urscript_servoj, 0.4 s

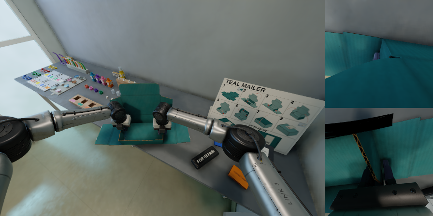R joints 79 11 -91 73 81 -85 61, 584 0 784, -1 0 -100, 2 -100 0, 24. L joints 98 33 -121 84 97 -61 48, 609 225 782, 8 0 -100, 0 -100 0, 3. Torso joints 203. Head 0 47. Camera 241 0 1352, 68 0 -73, 0 -100 0
servoj([1.3869, 0.1866, -1.5802, 1.2723, 1.4160, -1.4811, 1.0716]) # right
rq_move(191) # right
servoj([1.7118, 0.5794, -2.1200, 1.4601, 1.6945, -1.0712, 0.8363]) # left
rq_move(248) # left
set_torso([0.203])
set_head([-0.0009, 0.8211])

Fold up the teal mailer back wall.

servoj([1.3832, 0.1839, -1.5827, 1.2675, 1.4072, -1.4730, 1.0702]) # right
servoj([1.7015, 0.5803, -2.1224, 1.4565, 1.7045, -1.0748, 0.8340]) # left
rq_move(240) # left
set_head([0.0017, 0.8209])
